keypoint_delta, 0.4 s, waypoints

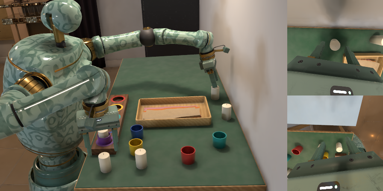R -157 500 701, -1 100 -1, -98 -1 -20, 64. L 288 579 1279, 26 96 -7, -26 0 -97, 64. Base. Camera 1467, -3 44 90, 100 8 0

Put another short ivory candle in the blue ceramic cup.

R500500500 L500530498 B500500500
